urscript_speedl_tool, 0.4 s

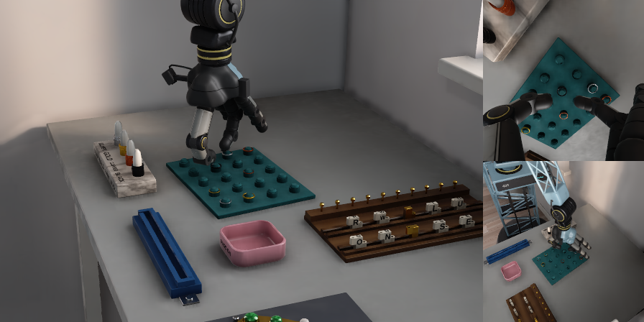R -42 569 1351, 2 100 3, 45 -4 89, 36, tips 0 -31 158, 30 125 157, 0 28 160, -30 124 157. Base. Camera 1390, 0 40 92, 100 0 0

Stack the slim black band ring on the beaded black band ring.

speedl(in_tool([0.000, 0.000, 0.018, 0.00, 0.00, 0.00]), a=5)
rq_move(201)
set_thumb([0.000, 0.008, -0.002])
set_index([0.000, 0.000, 0.000])
set_middle([0.000, -0.010, -0.002])
set_ring([0.000, 0.000, 0.000])
set_base([0.000, 0.000, 0.000])
